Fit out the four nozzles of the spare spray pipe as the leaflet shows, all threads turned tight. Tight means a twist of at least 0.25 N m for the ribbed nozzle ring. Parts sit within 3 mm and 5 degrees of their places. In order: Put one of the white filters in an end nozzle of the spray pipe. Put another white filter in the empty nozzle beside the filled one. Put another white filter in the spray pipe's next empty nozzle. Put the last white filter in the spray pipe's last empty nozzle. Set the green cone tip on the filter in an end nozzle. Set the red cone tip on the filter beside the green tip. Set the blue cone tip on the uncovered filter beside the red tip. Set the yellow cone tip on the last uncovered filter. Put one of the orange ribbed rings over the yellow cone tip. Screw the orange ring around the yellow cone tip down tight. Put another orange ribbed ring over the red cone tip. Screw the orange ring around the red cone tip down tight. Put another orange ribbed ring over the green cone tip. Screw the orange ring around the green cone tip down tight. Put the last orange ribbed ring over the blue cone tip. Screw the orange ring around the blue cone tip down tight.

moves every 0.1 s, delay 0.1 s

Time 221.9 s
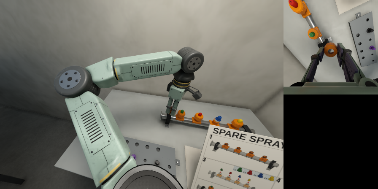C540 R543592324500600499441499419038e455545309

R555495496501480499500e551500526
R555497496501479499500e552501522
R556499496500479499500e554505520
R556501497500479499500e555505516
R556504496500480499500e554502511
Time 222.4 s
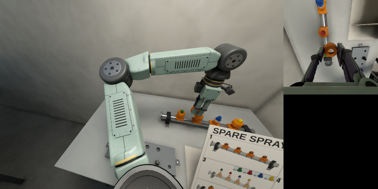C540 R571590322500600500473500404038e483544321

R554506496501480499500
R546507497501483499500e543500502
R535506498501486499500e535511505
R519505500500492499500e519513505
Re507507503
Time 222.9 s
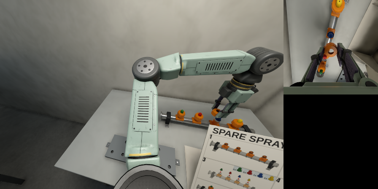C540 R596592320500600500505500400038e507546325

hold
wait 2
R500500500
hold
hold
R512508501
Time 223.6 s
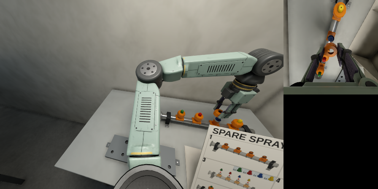C540 R598593320501600500508500400038e509548325

R521516502
R518520501
R507518501
R500516500
R499516500
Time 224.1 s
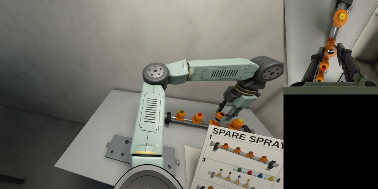C540 R604600321500600500507500400038e515551326

R500515500
R500512500500504500500
R500507500500522500500
R500503500500541500500
R500503500500552500500
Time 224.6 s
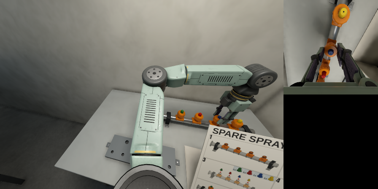C540 R604606321501600500497500400038e514554327

R500503500500554500500
R500503500500555500500
R500503500500556500500
R500503500500555500500
R500503500500555500500e500505501
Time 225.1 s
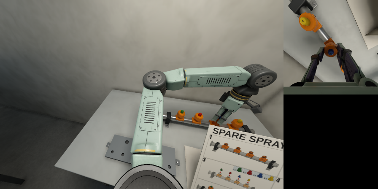C540 R604606321500600499417500444038e515560329

R499503500500556500500e500497499
R500503500500556500500
R500503500500556500500
R500503500500555500500e499503501
R500503500500554500500e500495499
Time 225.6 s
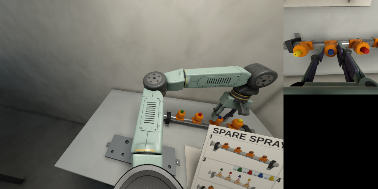C540 R604606321500600499407500537038e516562329

R500503500500555500500
R500503500500555500500
R500503500500552500500
R500503500500533500500
R500503500500514500500
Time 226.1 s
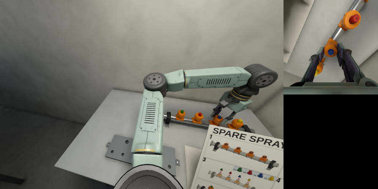C540 R604606321500600500475500597038e516563329

hold
hold
R500503500500500500510
hold
hold
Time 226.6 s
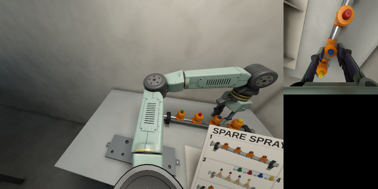C540 R604606321500600500487500599039e516563329

hold
R500500500500497500500
R500500500500479500500
R500500500500458500500
R499500500500446500500
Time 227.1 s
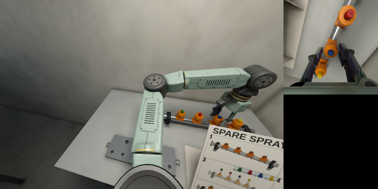C540 R604607320500600500477500597048e516563329

R500500500500445500500
R500500500500445500500
R500500501500444500500
R500500500500444500500
R499501501500444500500
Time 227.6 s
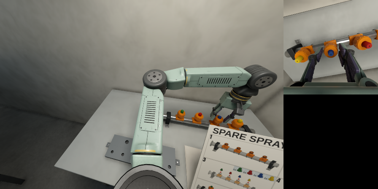C540 R604607320500600500407500536048e515558328

R500500500500445500500
R500500500500444500500
R500500500500445500500
R499501500500445500500e498497499
R500501500500446500500
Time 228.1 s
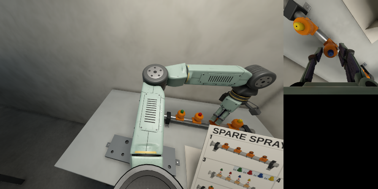C540 R604607321500600499419499442048e514551326

R500501500500444500500e499496499
R500500500501444500500e499501501
R500500500501445500500
R500501500500445500500e499498499
R500500501500444500500e500504501
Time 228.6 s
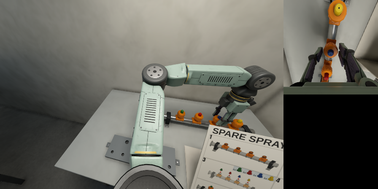C540 R604608321500600500512500401048e514550326

R500500500500445499500
R500500500500444500500e500498499
R500500500500445500500e500502501
R500500500500445500500
R500501501500445500500e500502501
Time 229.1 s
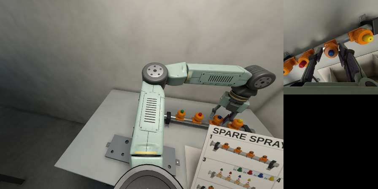C540 R604607321500600500585500447048e514551326

R500500500500445500500e501504501
R500501500500445500500
R500500500500443500500e500500500
R500500500500444500500e500502501
R500501500500449500500
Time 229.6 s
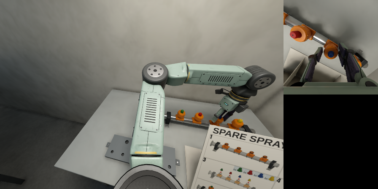C540 R604607321500600500591500541048e514551326

R500501500500468500500
R500499500500486500500
hold
R500500500500500500485
hold
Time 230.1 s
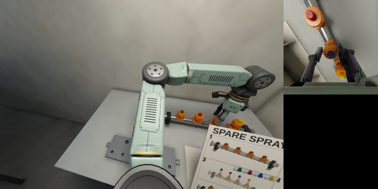C540 R604608321500600500561500580048e514550326

hold
hold
hold
hold
R500500501500504500500
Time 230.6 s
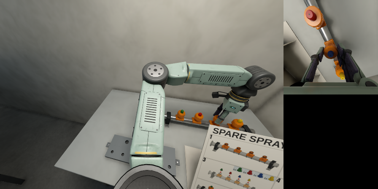C540 R604608321500600500561500579039e514550326

R500500500500522500490
R500501500500542500500
R500501500500554500500
R500501500500556500500e500518506
R499501500500555500500
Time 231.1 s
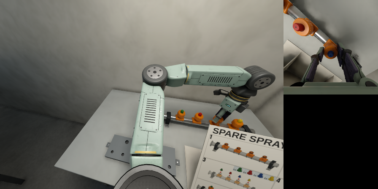C540 R604608321500600500591500541038e514553327

R499501500500556500500
R499501500500557500500
R499501500500556500500
R498501500500556500500
R498501500500555500500
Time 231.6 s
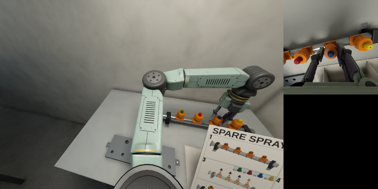C540 R604608321500600500584500447038e515560329

R498501500500555500500
R498501500500557501500e499500500
R497501501500557501500
R497501501500556501500
R497501501501555501500
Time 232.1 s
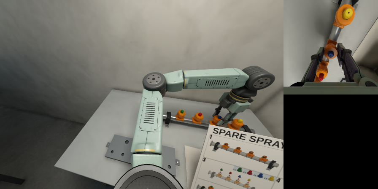C540 R604608321501600500501500400038e515562329

R497501501501555501500e498498500
R497501502501555501500e497493499
R497501502501556501500
R497501502501557501500
R498501502501556500500e498499500
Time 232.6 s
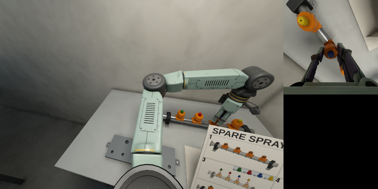C540 R604608320500600499418500443038e515563330

R498501503501556500500e499491498
R498501503501555500500
R498501503501556500500
R499501503501556500500e499499500
R499501503501556500500e498494499
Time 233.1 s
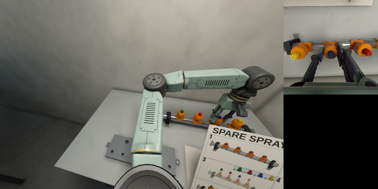C540 R604608320500600499407500537038e515563330

R499501503501556500500
R499501503500555500500
R500501502500552500500
R500501502501534500500
R500501502500514500500
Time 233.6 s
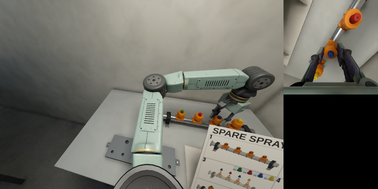C540 R604608321499600500478500598038e516564330

hold
hold
R500501502500500500510
hold
hold
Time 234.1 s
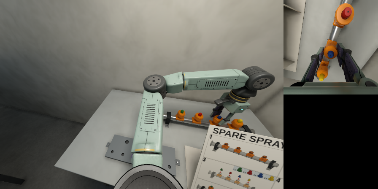C540 R604608321499600500491500600039e516565330

hold
R500500499501496500500
R500500499501478500500
R500500500500458500500
R500499500500447499500
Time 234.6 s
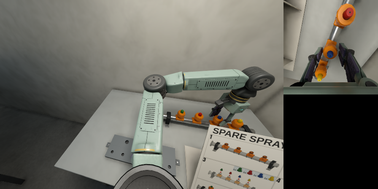C540 R604609321499600500479499598048e516564330

R500500500500445499500
R500500500500444500500
R500500500499444500500
R500500500500444500500
R499500501500445500500
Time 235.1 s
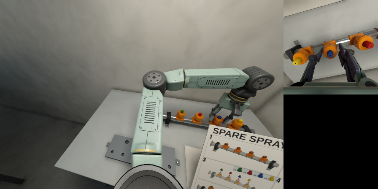C540 R604608321500600500408500538048e515559329

R500500500500446500500
R500500500500445500500
R500500500500444500500
R500499500500443500500
R500500500500444499500e499496499
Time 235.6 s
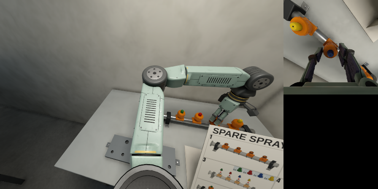C540 R604609321500600500417500444048e514553327

R500500500501444500500
R500501500500445500500e500500500
R501499500500444500500e500504501
R500500500500444500500
R500500500500445500500e499496499
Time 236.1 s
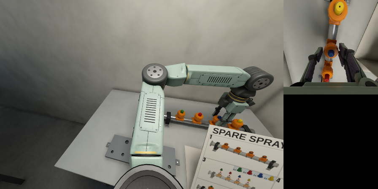C540 R604608321500600500501500400048e513552326

R500500500500444500500e500501501
R500500500500445500500
R500501500500444500500e500502500
R500499500501445500500e500504501
R500500500500445500500
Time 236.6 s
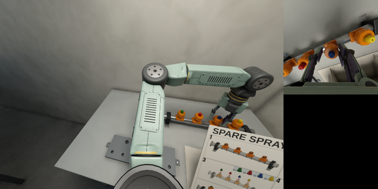C540 R604609321500600500584500446048e513551326

R500500500500444500500e500499500
R500500500500444500500e500500500
R500500500500444500500
R500500500500445500500e500500500
R500500499500448500500e500505502
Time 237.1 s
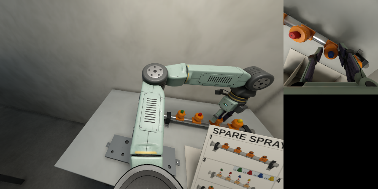C540 R604609321500600500587500549048e514550326

R500500500500466500500
hold
R500500500
R500500500500500500484
hold
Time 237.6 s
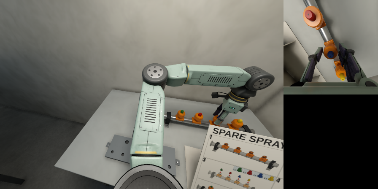C540 R604609321500600500561500579049e514551326

R500500500
hold
hold
hold
R500500500500503500500
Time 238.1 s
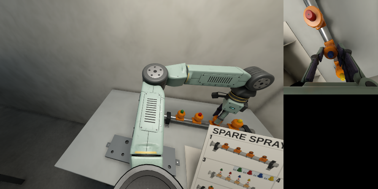C540 R604609321500600500561500579039e514551326

R500500500500522500490
R500501500500542500500
R500501500500554500500
R500501500500556500500
R500501499500556500500
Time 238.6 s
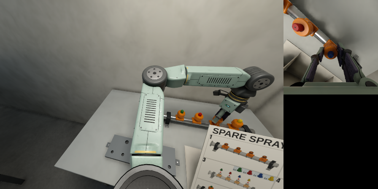C540 R604609321500600500591500542038e514554327

R499501499500556500500e502515504
R499501499500556500500
R498501499500556500500
R498501499500557500500
R498501499500556501500
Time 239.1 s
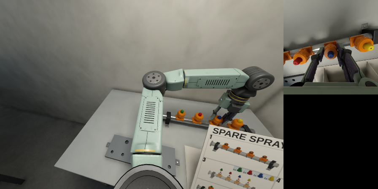C540 R604608321501600501585500447038e515561329

R497501500500555501500
R497501500500555501500e499500500
R497501500500555501500
R497501501500556501500
R497501501500556501500
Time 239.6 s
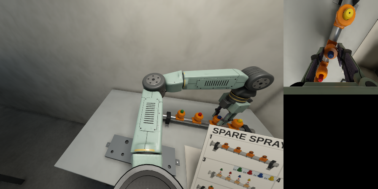C540 R604608321501600500492500400038e515564330

R497501501501555501500e498493499
R497501502501555501500
R497501502501556501500
R497501503501555501500
R497501503501554501500e499496499
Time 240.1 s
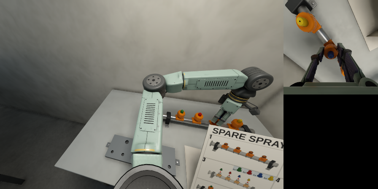C540 R604609320501600499417500444038e515564330

R498501503501555500500e497490498
R498501503501556500500
R498501504501556500500
R499501504501556500500e499499500
R499501504501555499500e497493499
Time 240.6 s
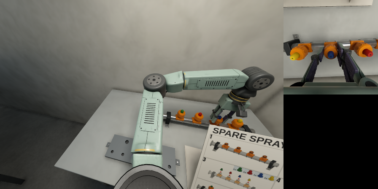C540 R604609320499600499407500538038e516564330

R500501503501556499500
R500501503501556499500
R500501503501551499500
R500501503500533499500
R501501502500514500500
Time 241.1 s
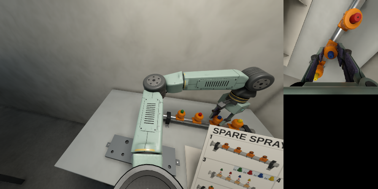C540 R604609320499600500479500598038e516565330

hold
hold
R501501502500499500510
hold
hold
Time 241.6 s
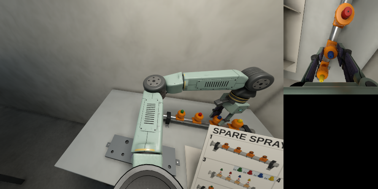C540 R604609321499600500491500600040e516565330

hold
R499500500500496499500
R499500500500478500500
R500500500500458500500
R501499500501446500500
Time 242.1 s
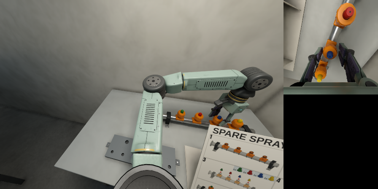C540 R604609321500600500480500598048e515565330

R500500500501445500500
R499500500500443500500
R500500500500444499500
R500500500500443500500
R500500500500444500500
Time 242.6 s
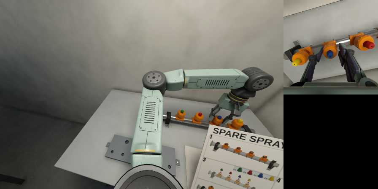C540 R604609321500600500408500539048e514560329

R500500500500445500500
R500500500500444499500
R500500500500444499500
R500500500500444500500
R500500500500444500500e500494498
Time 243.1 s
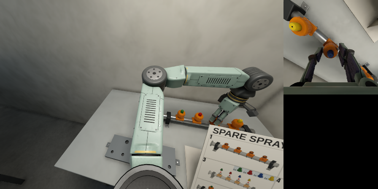C540 R604609321500600500417500444048e513553327

R500499500500445500500e500500500
R500500500500444500500
R500500500500444500500e500502501
R500500500500445499500
R500501500500444499500e499497499
